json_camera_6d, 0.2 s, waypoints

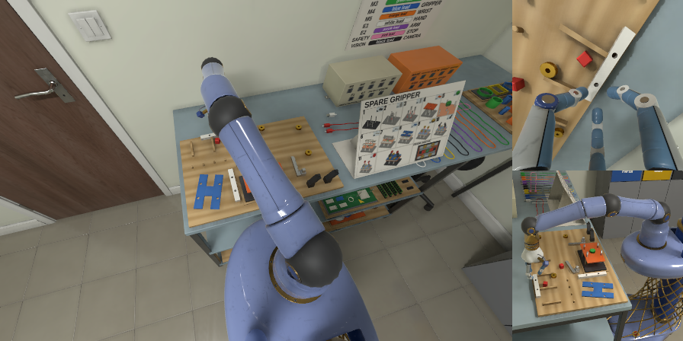R -143 -198 911, 0 54 84, -26 -81 52, 33, tips 0 -25 147, 21 12 147, -22 12 147. Base. Head -15 57. Camera 728, 0 -54 -84
{"arm": {"position": [-0.143, -0.198, 0.911], "rotation": [-0.964, 0.225, -0.140, -0.265, -0.810, 0.523], "gripper": 0.033, "thumb": [0.000, -0.025, 0.147], "index": [0.021, 0.012, 0.147], "middle": [-0.022, 0.012, 0.147]}, "base": [0.000, 0.000, 0.000], "head": [-0.269, 0.999]}

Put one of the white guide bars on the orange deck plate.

{"arm": {"position": [-0.143, -0.194, 0.918], "rotation": [-0.964, 0.222, -0.143, -0.264, -0.811, 0.522], "gripper": 0.042, "thumb": [0.000, -0.029, 0.147], "index": [0.026, 0.015, 0.147], "middle": [-0.026, 0.014, 0.147]}, "base": [0.000, 0.000, 0.000], "head": [-0.269, 0.999]}
